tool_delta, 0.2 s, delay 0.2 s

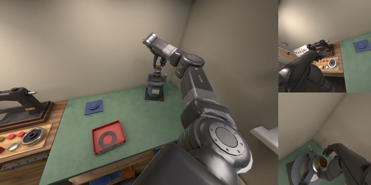R 159 346 728, 0 100 0, 87 0 50, 58, tips 15 9 124, 24 81 126, 6 82 125, -10 41 61, -22 39 55. L -477 232 196, 0 100 0, 69 0 -72, 96, tips 15 12 123, 21 -106 124, 4 -106 125, -13 -107 122, -28 -104 102. Base. Head -44 40. Camera 650, 0 65 76, 100 -1 0

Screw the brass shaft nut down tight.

R500496500500500500503t501500500i500503500m500503500r500500503l501500503 L500500500500500500500 B500500500
